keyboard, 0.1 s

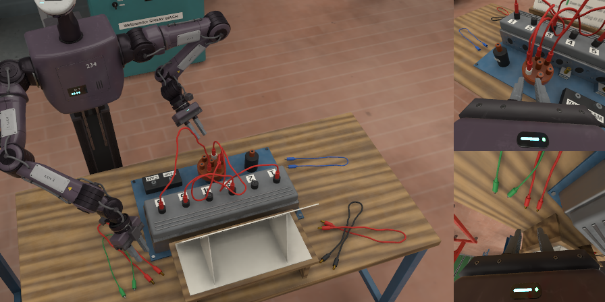R -270 1456 803, 42 86 -30, 43 10 90, 34. L -93 1436 1323, 56 59 -59, -73 0 -69, 23. Base. Camera 1590, 1 76 65, 100 -1 0

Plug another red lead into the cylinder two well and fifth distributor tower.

R> a1 f16 s2 i1 e5 l1
